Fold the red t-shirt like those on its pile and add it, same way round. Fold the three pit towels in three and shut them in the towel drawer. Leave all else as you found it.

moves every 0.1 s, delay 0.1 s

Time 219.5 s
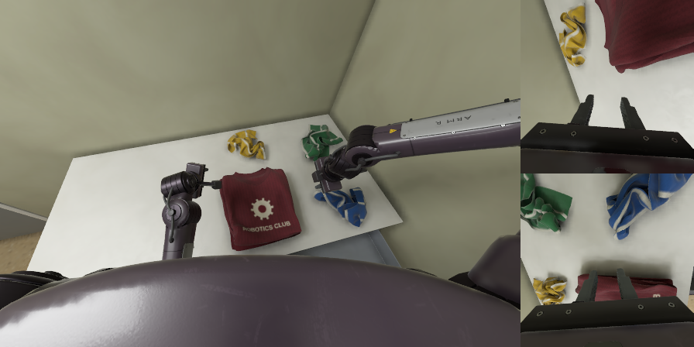C558 R557646332496595531519531407033e608529285 L445647336499578562483561423045e454623214 E500557

R527491504504502498500e520504479
R528492502503502498500e521507477
R529492501503503499500e520506475
R530493500504503499500e520507472
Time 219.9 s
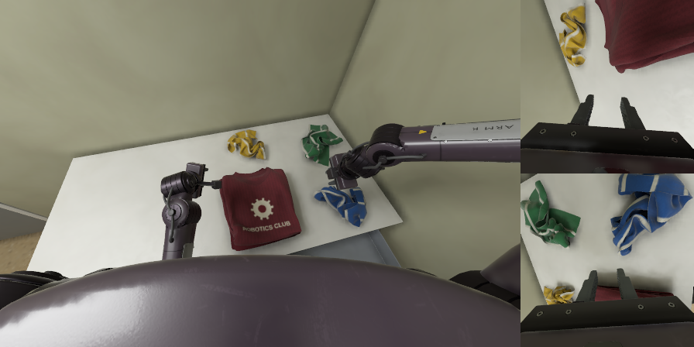C558 R569643334499593536516535408033e618532274 L445647337499578562483561423045e454623215 E500557

R529494498504502499500e519512471
R527495495503502499500e519515468
R526497493503503499500e517519468
R524499492503502500500
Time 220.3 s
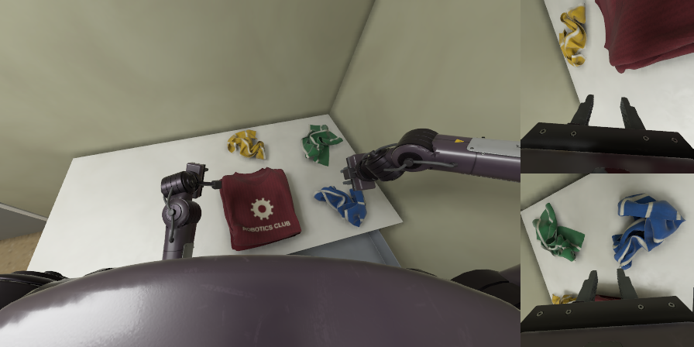C558 R580641333501592540514539409033e624536263 L445647337499578562483561423045e453623215 E500557

R521500491503502501500
R518501491504502500500
R514502492504501500500
R510504492504501501500
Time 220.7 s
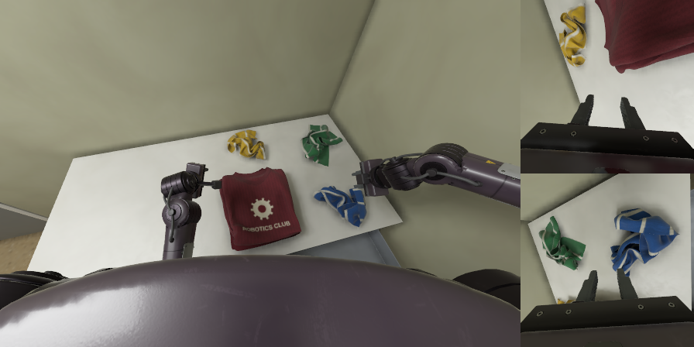C558 R590642330501589545511545411033e631551243 L445647337499578562483561423045e454623215 E500557

R507505493504501501500e499537467
R503506494505500501500e495538468
R498507496505500501500e492539471
R494508496505500501500e487541474
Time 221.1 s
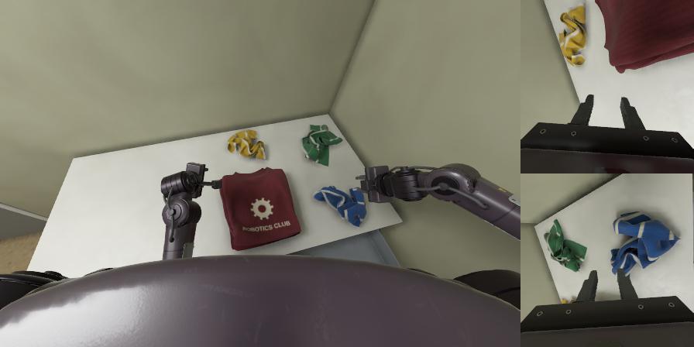C558 R592645328500586550510550414033e630563231 L445647337499578562483561423045e454623215 E500557

R488507499505499502500e483543477
R483507500504498502500e479545480
R480506503505498502500e474545484
R478505506505498501500e471544487
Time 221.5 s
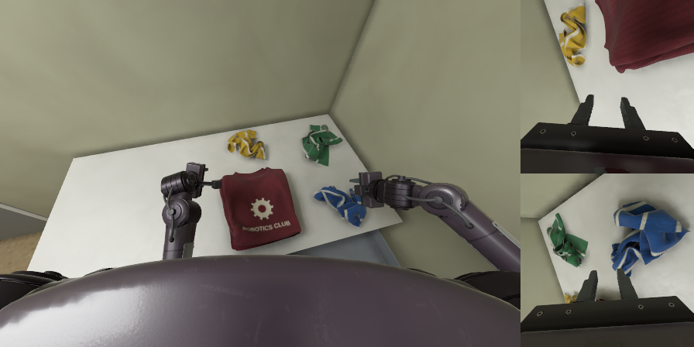C558 R586649328496582557510557418033e620587219 L445647337499578562483561423045e454623215 E500557

R479503510505498500500e469542492
R481501513506499499500e466540496
R485500516505501497500e464538499
R491499518504503495500e462535505
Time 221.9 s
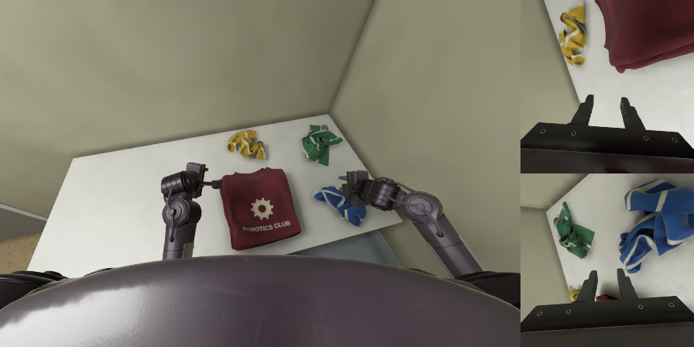C558 R578650333495578562512562423033e610601217 L445647337499578562483561423045e454623215 E500557

R495500518502504494500e461532508
R497501516499504493500e461528511
R496503512496504493500e461524514
R494505508493504494500e462521516
